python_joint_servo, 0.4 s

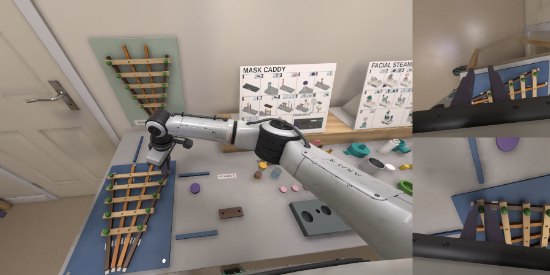R joints 74 -4 -85 67 72 -80 4, 481 117 47, 7 15 -99, -92 39 0, 14. L joints 103 101 -90 122 -85 103 -74, 290 460 196, 0 0 -100, 100 -9 0, 30. Torso joints 352. Base. Head -7 45. Camera 151 -10 544, 70 -9 -71, -13 -99 0
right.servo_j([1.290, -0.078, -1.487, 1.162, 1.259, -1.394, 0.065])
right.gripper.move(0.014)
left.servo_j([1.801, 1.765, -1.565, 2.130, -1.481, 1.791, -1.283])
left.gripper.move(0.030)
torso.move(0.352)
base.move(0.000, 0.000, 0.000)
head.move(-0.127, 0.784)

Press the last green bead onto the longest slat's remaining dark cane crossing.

right.servo_j([1.280, -0.081, -1.492, 1.151, 1.253, -1.384, 0.059])
right.gripper.move(0.000)
left.servo_j([1.800, 1.763, -1.566, 2.128, -1.481, 1.790, -1.284])
